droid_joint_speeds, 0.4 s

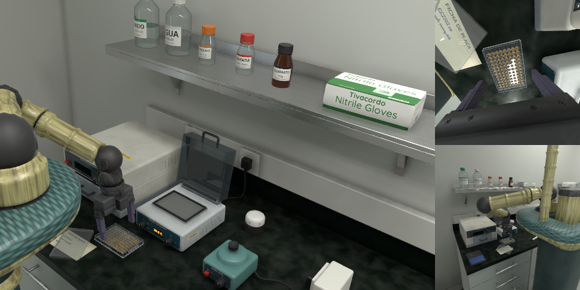R joints -68 97 -56 125 115 62 25, 381 81 966, 1 -10 -99, 100 3 0, 98. Torso joints 983. Camera -289 -762 1796, 71 53 -46, 62 -78 6

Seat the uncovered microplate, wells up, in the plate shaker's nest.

[0.01, 0.12, 0.08, -0.12, 0.11, -0.03, 0.04, 0.11, -0.003]
